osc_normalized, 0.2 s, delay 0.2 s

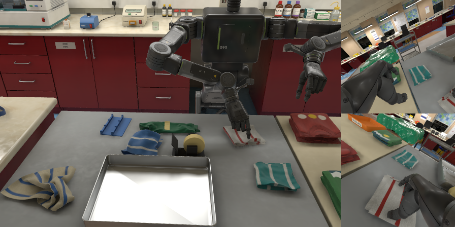R 455 23 829, -6 25 -97, 98 21 0, 54, tips 15 0 125, 15 94 125, 6 44 74, -10 41 66, -21 39 59. L 512 208 1021, 33 -26 -91, -94 0 -34, 39, tips 15 -10 125, 15 -84 126, 6 -43 75, -10 -40 66, -21 -39 59. Base. Camera 1500 -255 1520, -86 -3 -51, -3 100 0

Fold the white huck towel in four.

[0.000, 0.003, -0.019, 0.000, 0.000, 0.000, -0.13, 0.000, 0.000, 0.000, 0.000, 0.000, 0.000, 0.000, 0.000, 0.000, 0.000, 0.000, 0.000, 0.000, 0.000, 0.000, 0.000, 0.000, 0.000, 0.000, 0.000, 0.000, 0.19, 0.000, 0.000, 0.000, 0.000, 0.000, 0.000, 0.000, 0.000, 0.000, 0.000, 0.000, 0.000, 0.000, 0.000, 0.000, 0.000, 0.000, 0.000]
